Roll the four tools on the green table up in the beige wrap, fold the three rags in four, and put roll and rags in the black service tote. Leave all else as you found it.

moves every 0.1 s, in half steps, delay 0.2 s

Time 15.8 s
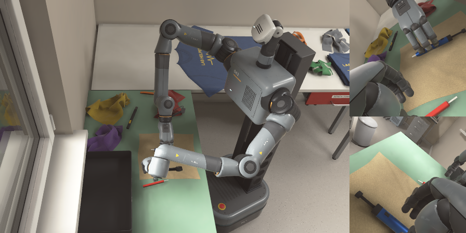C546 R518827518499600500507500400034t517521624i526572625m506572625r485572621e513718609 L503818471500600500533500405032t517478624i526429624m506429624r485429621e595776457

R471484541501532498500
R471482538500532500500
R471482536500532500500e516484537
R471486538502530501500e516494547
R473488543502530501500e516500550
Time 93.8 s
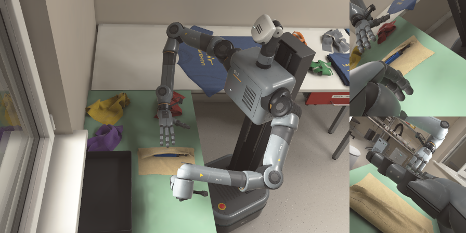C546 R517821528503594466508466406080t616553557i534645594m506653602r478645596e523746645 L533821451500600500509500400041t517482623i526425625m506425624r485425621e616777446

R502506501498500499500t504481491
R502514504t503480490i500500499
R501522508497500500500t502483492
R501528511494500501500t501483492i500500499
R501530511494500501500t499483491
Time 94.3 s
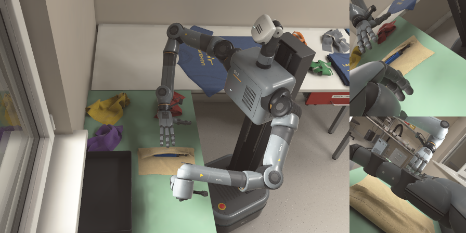C546 R518822528504594465508465407096t624525544i533643597m506653602r478644597e524748645 L533821451500600500509500400041t517482623i526425625m506425624r485425621e616777446

R502530510496500499500t499485492i500500501
R502530510496500499500
R502530510494500501500
R502530510494500501500
R501530508494500501500i500501499
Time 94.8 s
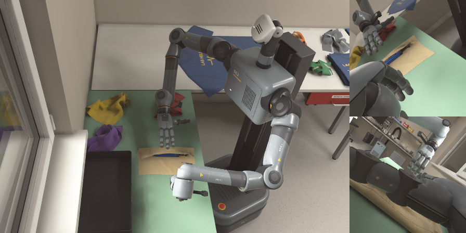C546 R518830531504592461508461408096t624502532i533643596m506653602r478644597e528757648 L533821451500600500509500400041t517482623i526425625m506425624r485425621e616777446

R502530504
R501532498
R502528491i500501499
R500524487
R501518486i500501499
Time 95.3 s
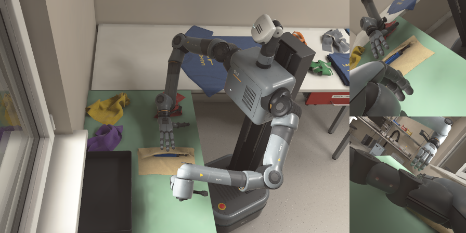C546 R519839532504591458508458410096t624502532i533644595m506653602r478644597e532766650 L533821451500600500509500400041t517482623i526425625m506425624r485425621e616777446

R502510488
hold
hold
hold
R500502500
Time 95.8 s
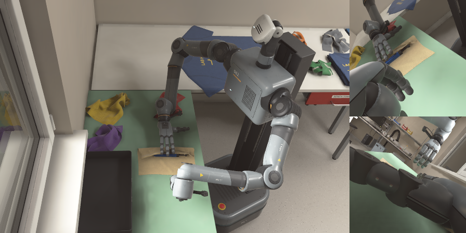C546 R519843529504591458508458410096t624502532i534645594m506653602r478644597e532770647 L533821451500600500509500400041t517482623i526425625m506425624r485425621e616777446

hold
R500504500
hold
R500504500
hold
R500504500
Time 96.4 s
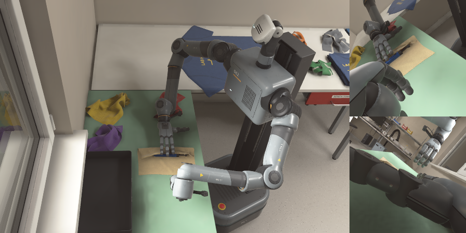C546 R519843529504591458508458410096t624502532i534645594m506653602r478644597e532771647 L533821451500600500509500400041t517482623i526425625m506425624r485425621e616777446

hold
R500502500
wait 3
R501502498
R502504491
R503504487
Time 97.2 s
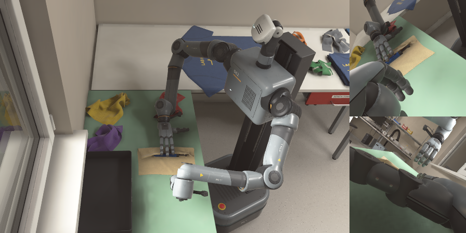C546 R519844529504591458508458410096t624502532i534645594m506653602r478644597e532771646 L533821451500600500509500400041t517482623i526425625m506425624r485425621e616777446

R501504486
R500504487
R500504487
R501504486
R501506486
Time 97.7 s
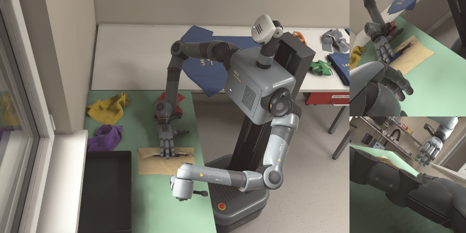C546 R519846526504591458508458410096t624502532i534645594m506653602r478644597e531773644 L533821451500600500509500400041t517482623i526425625m506425624r485425621e616777446

R501506486
R500504487
R503504487
R503504487
R500504487
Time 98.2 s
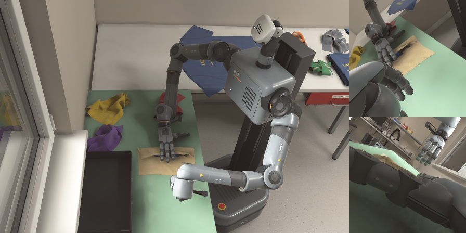C546 R519847522504591458508458410096t624502532i534645594m506653602r478644597e530775641 L533821451500600500509500400041t517482623i526425625m506425624r485425621e616777446

R500504487
R501506486
R501506486
R503504487
R503504487
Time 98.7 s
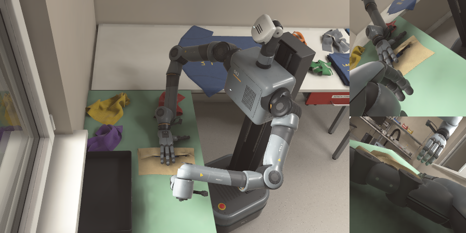C546 R520848519504591458508458410096t624502532i534645594m506653602r478644597e529777638 L533821451500600500509500400041t517482623i526425625m506425624r485425621e616777446

R500504487
R500502487
R500502490
hold
hold
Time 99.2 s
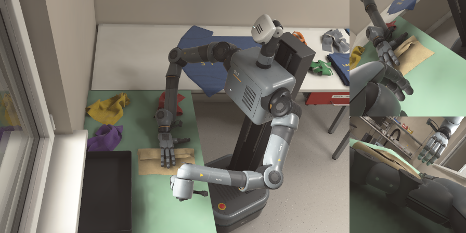C546 R520849515504591458508458410096t624502532i534645593m506653602r478644597e528778635 L533821451500600500509500400041t517482623i526425625m506425624r485425621e616777446

hold
hold
R500490500
R499480504
R498474512
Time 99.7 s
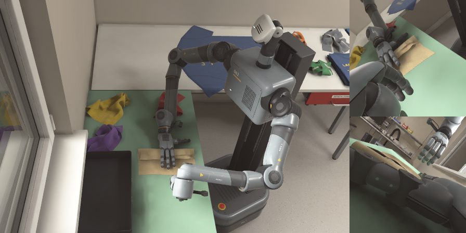C546 R520849514504591458508458410096t624502532i534645594m506653602r478644597e528778634 L533821451500600500509500400041t517482623i526425625m506425624r485425621e616777446

R498472522
R497470529
R497478526
R500490513
R500498503
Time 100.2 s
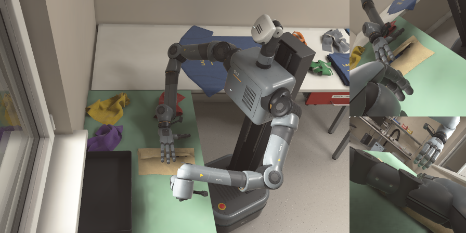C546 R520842518504591458508458410096t624502532i534645594m506653602r478644597e527772639 L533821451500600500509500400041t517482623i526425625m506425624r485425621e616777446

hold
R500500500
R500502503
R499504507
R500506510
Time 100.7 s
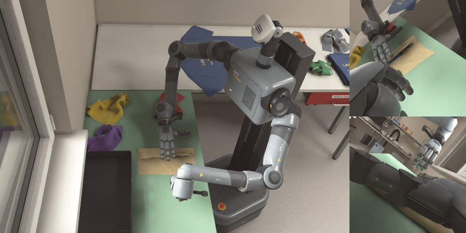C546 R520841520504591458508458410096t624502532i534645594m506653602r478644597e528771641 L533821451500600500509500400041t517482623i526425625m506425624r485425621e616777446

R500506510
R500506510
R498506509
R500506510
R500506510
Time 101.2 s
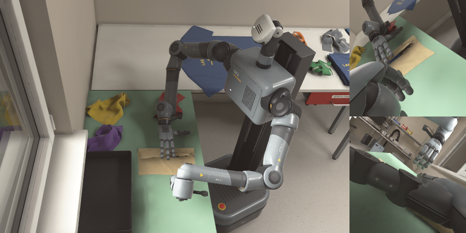C546 R519842522504591458508458410096t624502532i534645594m506653602r478644597e529772642 L533821451500600500509500400041t517482623i526425625m506425624r485425621e616777446

R498506509
R498506509
R500506510
R500506510
R500506510
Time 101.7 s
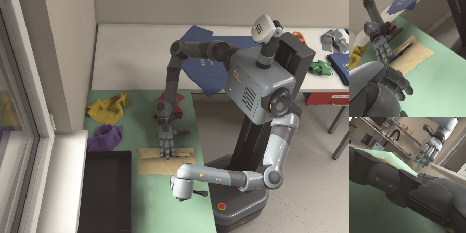C546 R519844525504591458508458410096t624502532i534645594m506653602r478644597e530772644 L533821451500600500509500400041t517482623i526425625m506425624r485425621e616777446

R500506510
R500506510
R498506509
R498506509
R498506509
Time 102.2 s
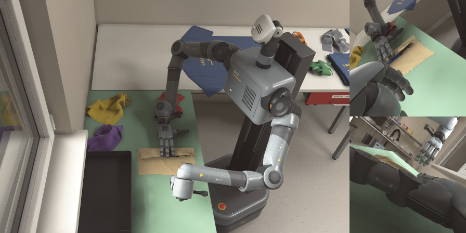C546 R519846528504591458508458410096t624502532i534645594m506653602r478644597e532772645 L533821451500600500509500400041t517482623i526425625m506425624r485425621e616777446

hold
hold
hold
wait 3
R501502496
R502504491
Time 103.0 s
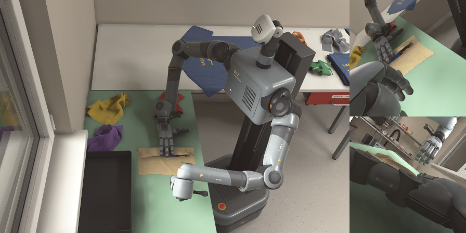C546 R519847529504591458508458410096t624502532i534645593m506653601r478645596e532773646 L533821451500600500509500400041t517482623i526425625m506425624r485425621e616777446

R502504491
R502502491
R500502490
R500504490
R499504492
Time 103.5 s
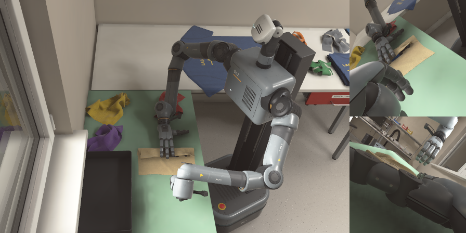C546 R519847527504590458508457410096t624502532i534646593m506653601r478645596e532774645 L533821451500600500509500400041t517482623i526425625m506425624r485425621e616777446

R499502492
R500504490
R500504490
R500502490
R500502490
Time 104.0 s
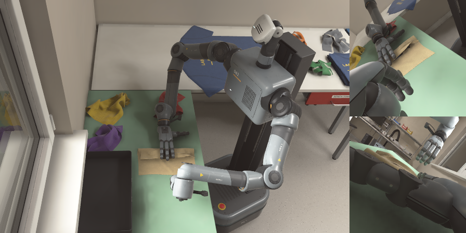C546 R519847525504590457508457410096t624502532i534646592m506653601r478645596e531775643 L533821451500600500509500400041t517482623i526425625m506425624r485425621e616777446

R502504491
R502504491
R500502490
R500504490
R500504490
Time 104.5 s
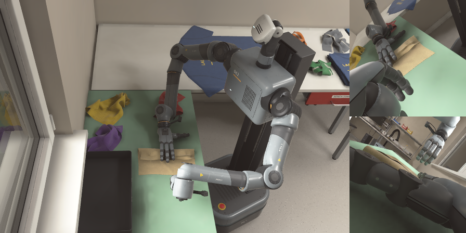C546 R519848523504590457508457410096t624502532i534646592m506653601r478645596e530776641 L533821451500600500509500400041t517482623i526425625m506425624r485425621e616777446

R500504490
R500504490
R500504490
R500504490
R502504491
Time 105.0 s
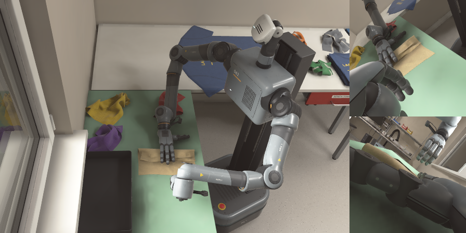C546 R520848520504590457508457410096t624502532i534646592m506653601r478645597e530777639 L533821451500600500509500400041t517482623i526425625m506425624r485425621e616777446

R502504491
R500504490
R500504490
R500504490
R500506490
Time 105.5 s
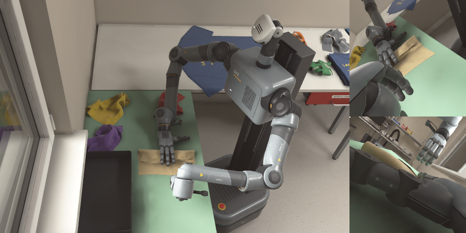C546 R520848517504590457508457410096t624502532i534646592m506653601r478645597e529778637 L533821451500600500509500400041t517482623i526425625m506425624r485425621e616777446

R502506491
R501504493
R499504494
hold
hold
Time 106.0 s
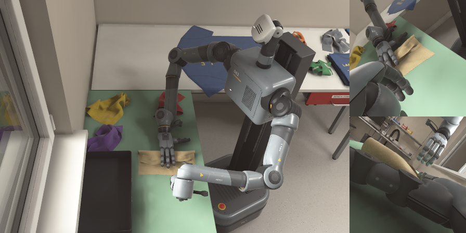C546 R520848515504590457508457410096t624502532i534647592m506653601r478645597e528778635 L533821451500600500509500400041t517482623i526425625m506425624r485425621e616777446

hold
R501504496
R501504493
R500504490
R500504490
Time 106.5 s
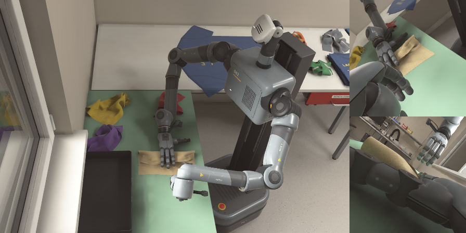C546 R520848514504590457508457410096t624502532i534646592m506653601r478645597e528778634 L533821451500600500509500400041t517482623i526425625m506425624r485425621e616777446

R502504491503502500500
R501504493
R500504490
R500504490
R500506490
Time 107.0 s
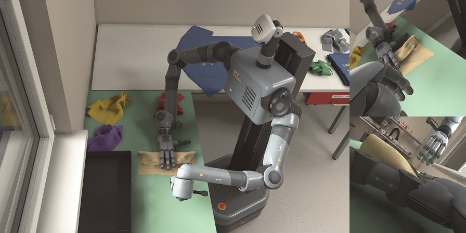C546 R520848512504591458507458410096t624502532i534646592m506653601r478645597e527779632 L533821451500600500509500400041t517482623i526425625m506425624r485425621e616777446

R499506492
R501504493
R501504493
R500504490
R500504490
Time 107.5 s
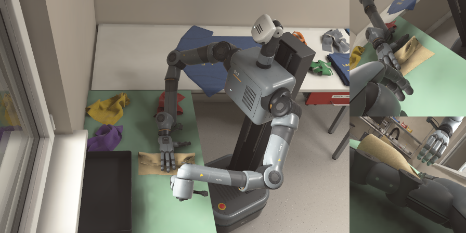C546 R521848509504591458507458410096t624502532i534646592m506653601r478645597e526779630 L533821451500600500509500400041t517482623i526425625m506425624r485425621e616777446

hold
hold
hold
hold
hold
